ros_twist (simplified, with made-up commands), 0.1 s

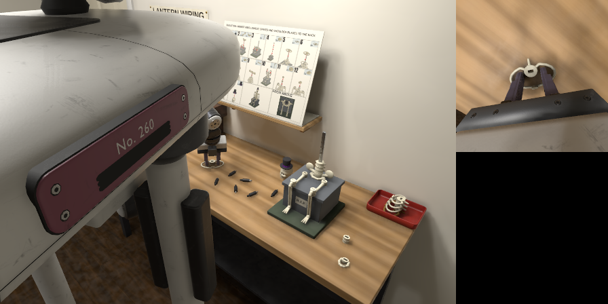R 839 122 816, 23 11 -97, 45 -89 0, 34. Base. Camera -151 -328 1482, 81 31 -50, 35 -94 -2

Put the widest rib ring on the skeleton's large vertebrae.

twist: {linear: {x: 0.000, y: 0.000, z: 0.000}, angular: {x: 0.00, y: 0.00, z: 0.00}}
gripper: {position: 0.017}
cmd_vel: {linear: {x: 0.000, y: 0.000}, angular: {z: 0.00}}
